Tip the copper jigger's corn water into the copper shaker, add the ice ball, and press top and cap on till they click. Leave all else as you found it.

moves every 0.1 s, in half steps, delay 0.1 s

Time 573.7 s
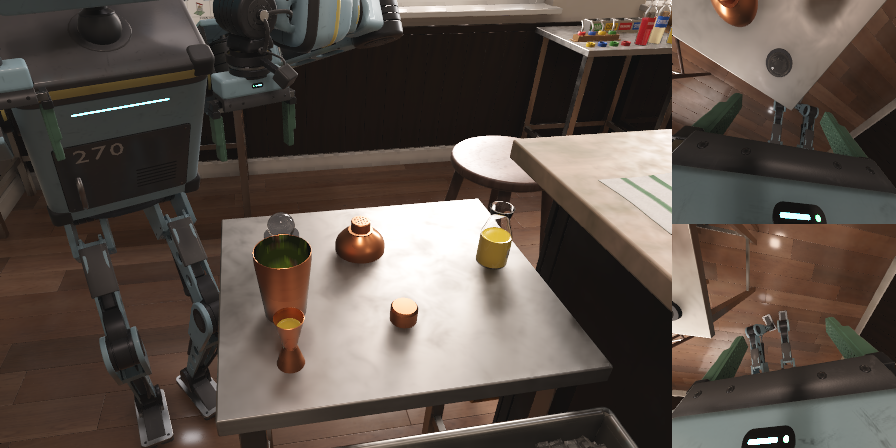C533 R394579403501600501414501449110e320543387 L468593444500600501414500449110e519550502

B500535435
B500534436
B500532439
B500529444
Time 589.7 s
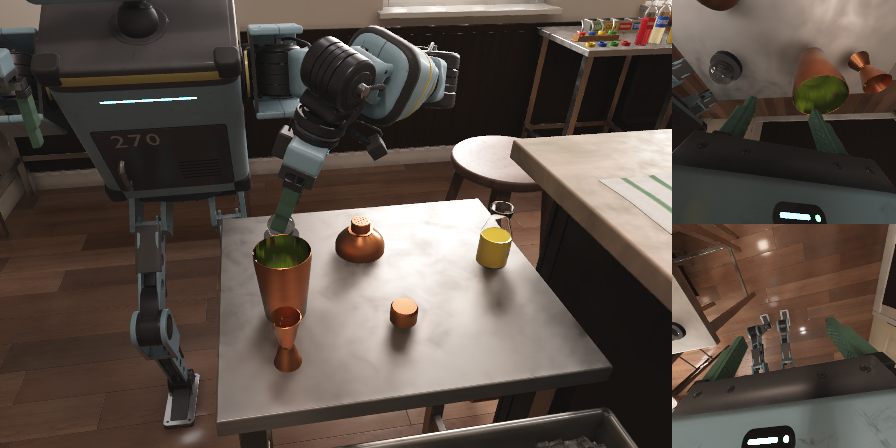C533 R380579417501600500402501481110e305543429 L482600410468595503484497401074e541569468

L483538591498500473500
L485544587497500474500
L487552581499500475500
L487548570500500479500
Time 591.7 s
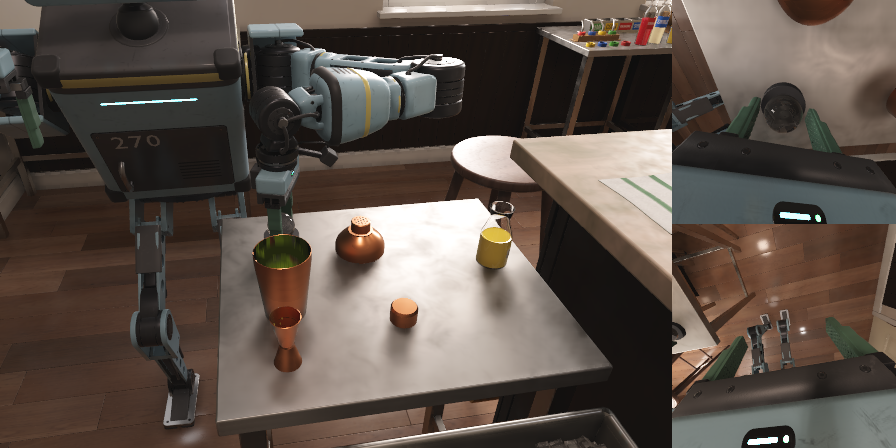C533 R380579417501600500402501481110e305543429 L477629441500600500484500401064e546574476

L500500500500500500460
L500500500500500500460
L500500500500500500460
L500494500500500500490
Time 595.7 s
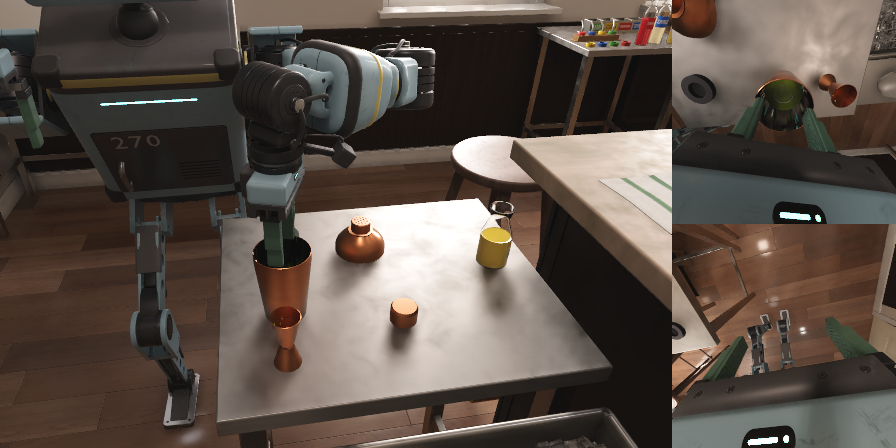C533 R380579417501600500402501481110e305543429 L482607394500600500484500401056e529564455

hold
hold
hold
L507476508
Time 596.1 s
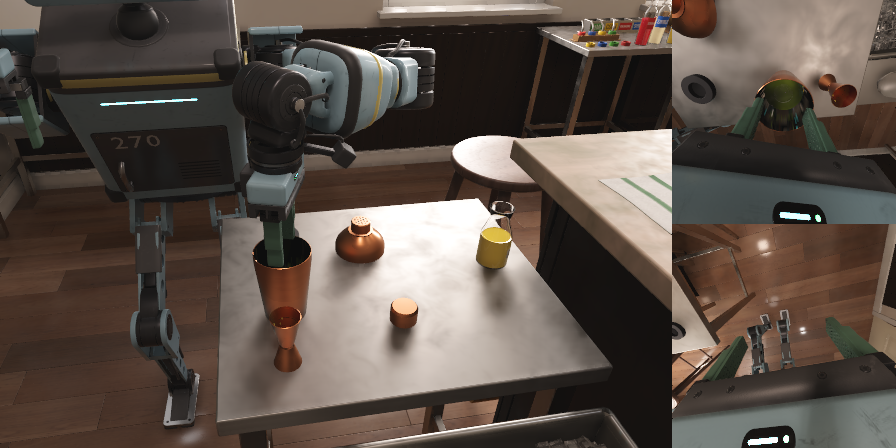C533 R380579417501600500402501481110e305543429 L482606394500600500484500401056e529564455

L514458520
L531466547
L547490570500500500503
L556506578e559504575
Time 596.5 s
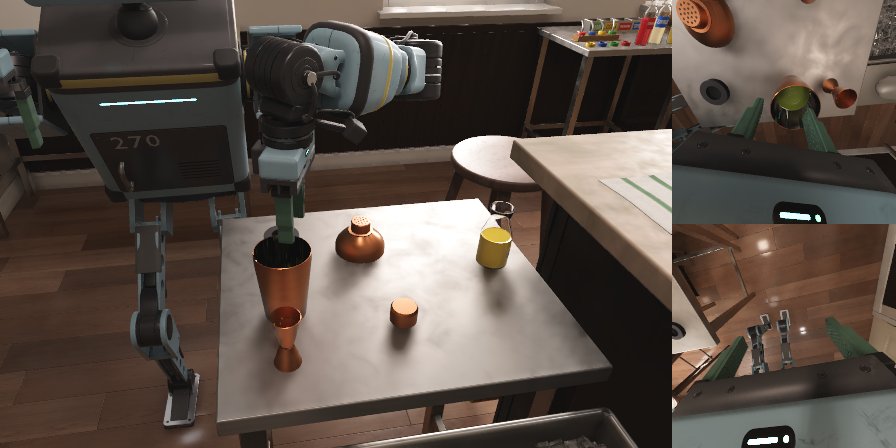C533 R380579416501600500402501481110e305543429 L487600401500600500484500401056e532562459

L556516578
L553528576
L552536574
L551542572
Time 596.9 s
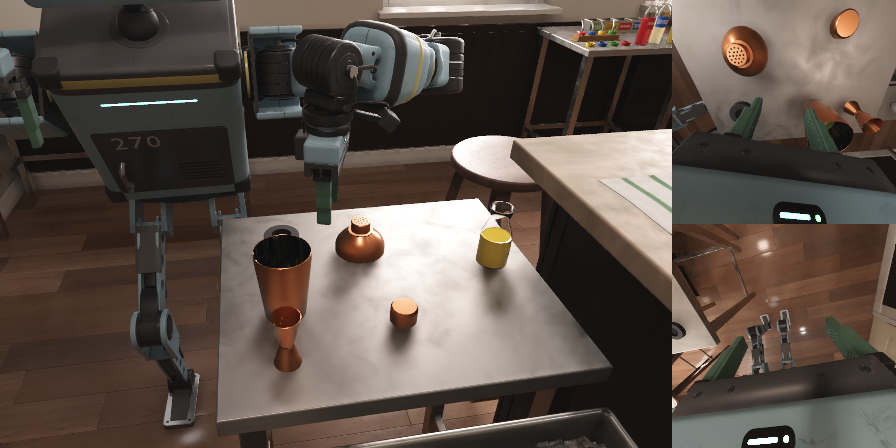C533 R380579417501600500402501481110e305543429 L500605418500600499484499401059e545565475

L549542569
L542536561
L533528550
L523520533
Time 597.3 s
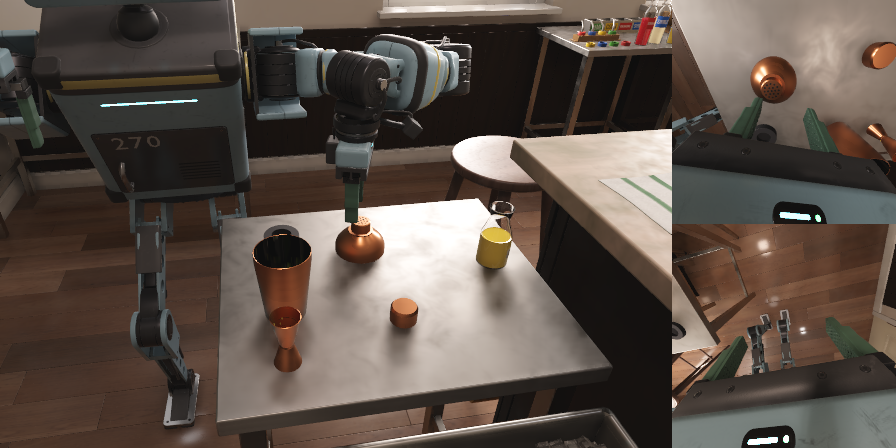C533 R380579417501600500402501481110e305543429 L510613432500600499484499401059e553572493

L515512519
L508506509
L502502503
hold
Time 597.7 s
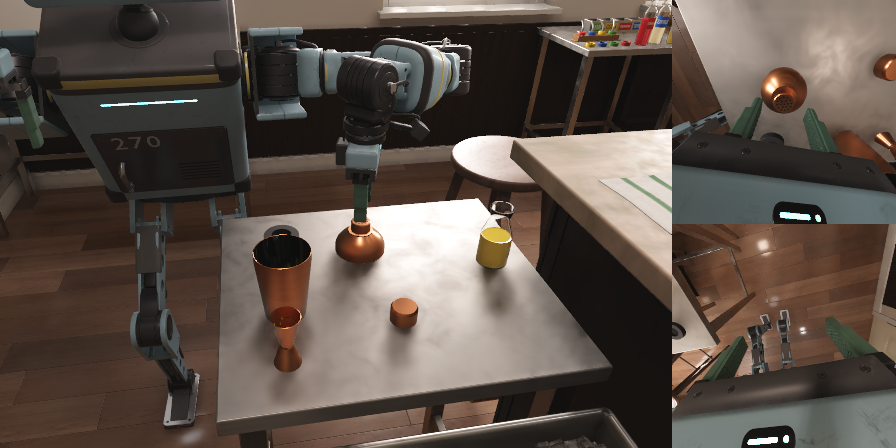C533 R380579417501600500402501481110e305543429 L513615436500600500484500401059e554574500

hold
hold
L500522500500500500494
L499542498500500500489
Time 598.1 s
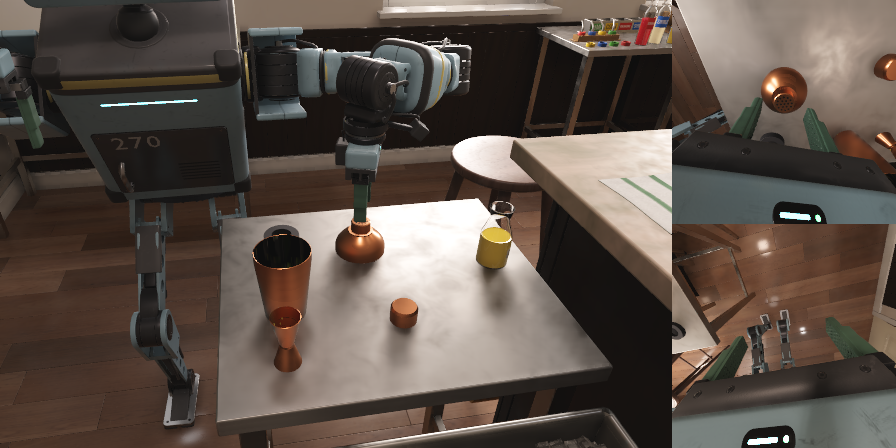C533 R380579417501600500402501481110e305543429 L512617436500600500484500401053e554574500

L500546500
L500536500
L500520500e501498502
hold
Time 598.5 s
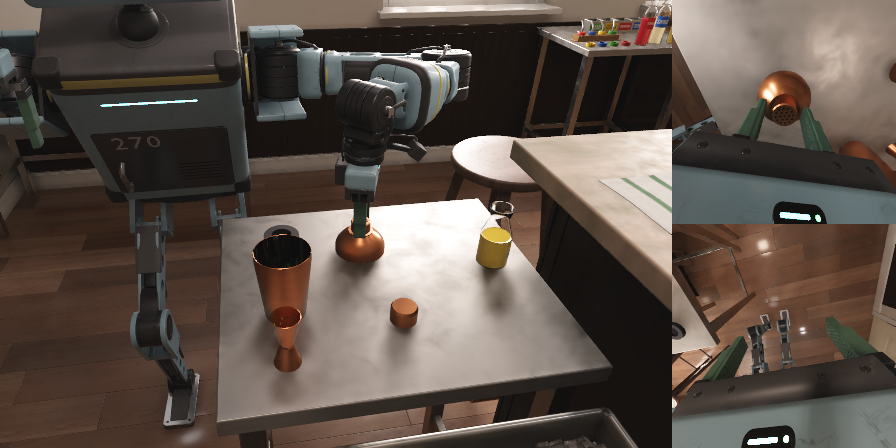C533 R380579417501600500402501481110e305543429 L512625436500600500484500401048e555576500

L500500500
L500502500500500500460
L500500500500500500460
L500500500500500500460
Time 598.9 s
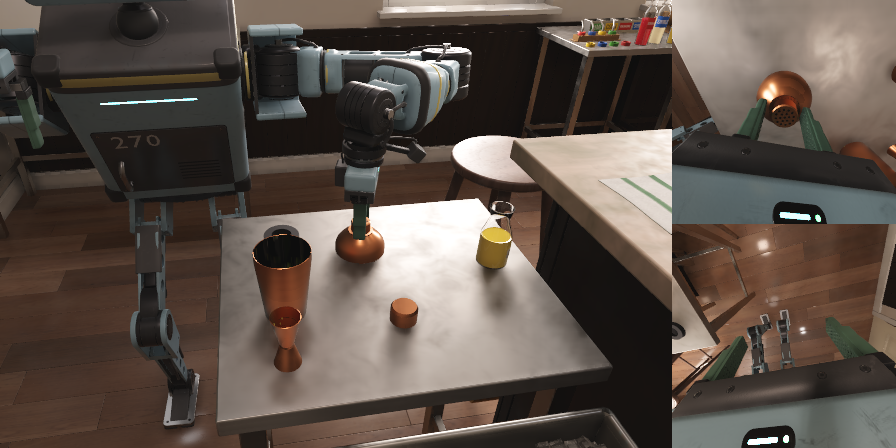C533 R380579417501600500402501481110e305543429 L512625436500600500484500401033e555575500

L500502500500500500467
L501496497
L495472491
L489444481
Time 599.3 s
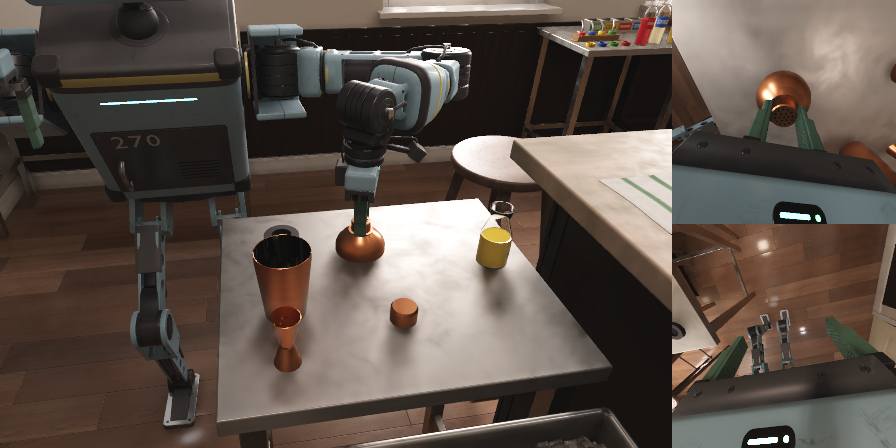C533 R380579417501600500402501481110e305543429 L512623435500600500484500401033e554575499

L476426463
L466420445
L461420437
L461422437e465456423
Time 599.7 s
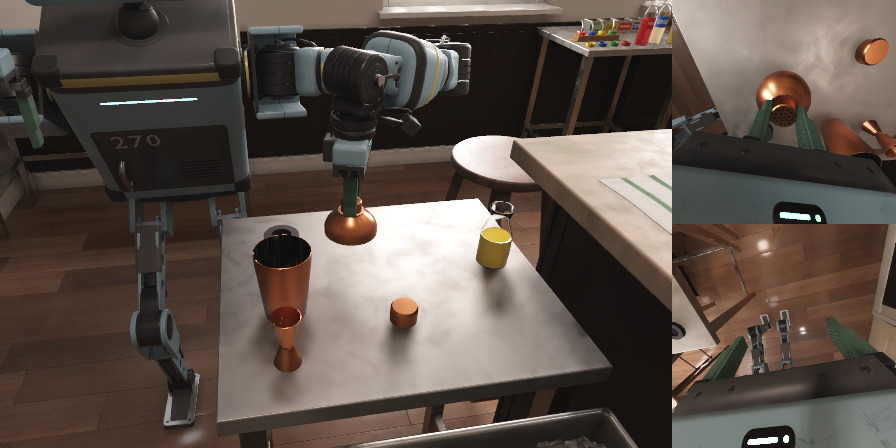C533 R380579417501600500402501481110e305543429 L507608426500600500484500401033e552571490

L463422436e459450429
L459426433
L455446425
L451466418e443466429
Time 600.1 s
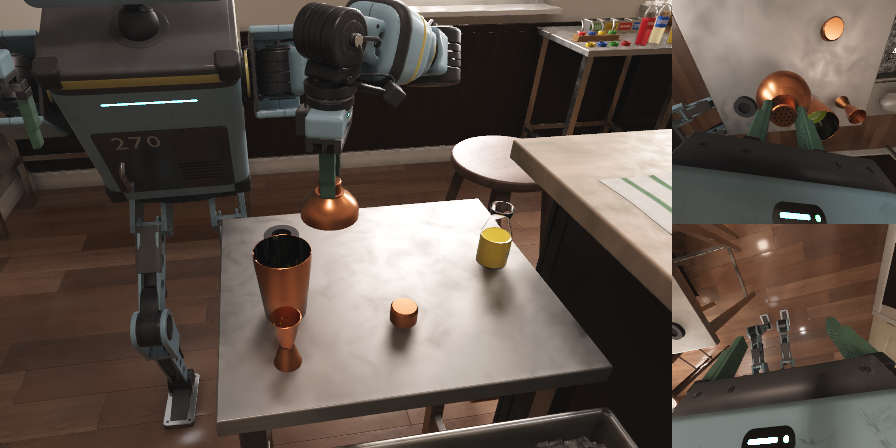C533 R380579417501600500402501481110e306543429 L496591410500600500484500401033e539559469

L453488421e442464439
L461500432e448474449
L473506453
L483504470
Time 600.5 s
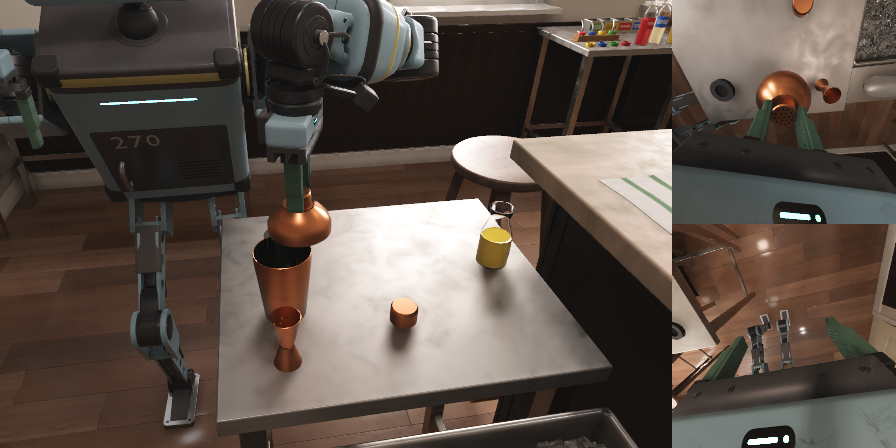C533 R380579416501600500402501481110e305543429 L487590395500600500484500401033e528554458

L494502485
hold
L500500500
hold
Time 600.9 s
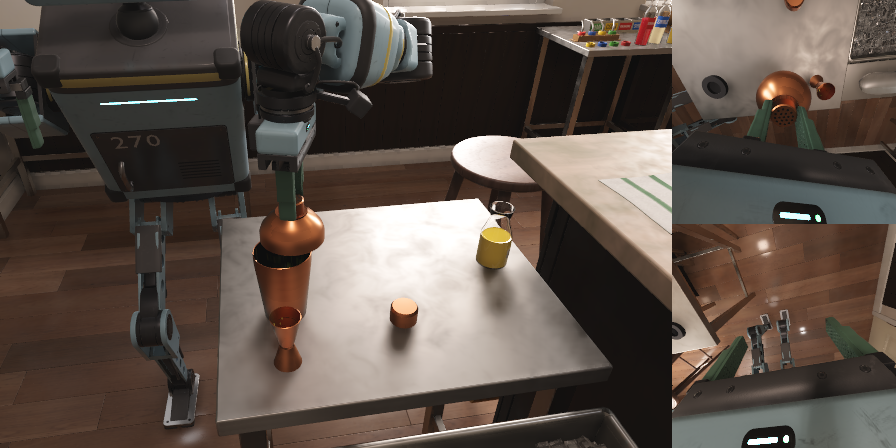C533 R380579417501600500402501481110e305543429 L487590393500600500484500401033e527554456

hold
L486518503
L472534504
L479534503
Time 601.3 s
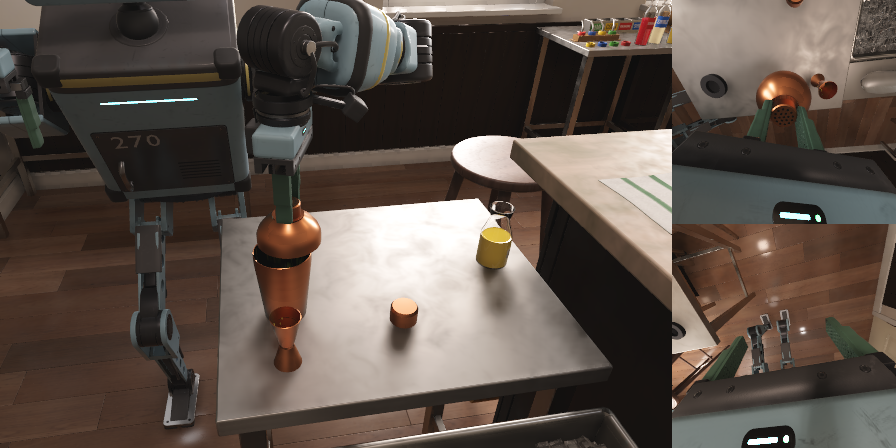C533 R380579417501600500402501481110e305543429 L484594394500600500484500401033e527556456

L492526502
L500532500
L500538500
L500536500
